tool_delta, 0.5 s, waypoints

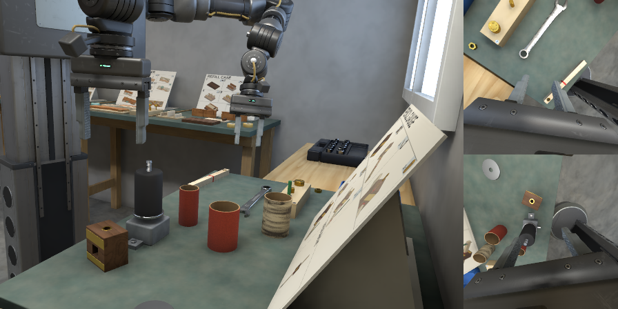R -186 113 579, 0 100 1, -100 0 8, 82. L 55 186 965, -3 96 -29, -100 -5 -4, 47. Camera 306, 1 23 97, 100 -6 0

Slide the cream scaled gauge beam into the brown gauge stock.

R562492606500500569500 L423559570481523556500
